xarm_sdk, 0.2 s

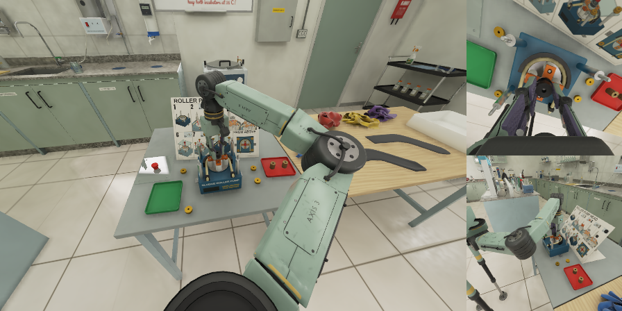R 716 -36 930, 0 0 -100, 36 -93 0, 27. Base. Camera 240 -15 1311, 75 -13 -65, -18 -98 0
arm.set_servo_cartesian([716.1, -36.1, 930.4, -179.9, 0.1, 20.8])
arm.set_gripper_position(194)
base.move(0.0, 0.0, 0.0)

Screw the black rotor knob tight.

arm.set_servo_cartesian([716.0, -36.1, 930.4, -179.9, 0.1, -2.7])
arm.set_gripper_position(114)
base.move(-0.1, -0.1, 0.0)
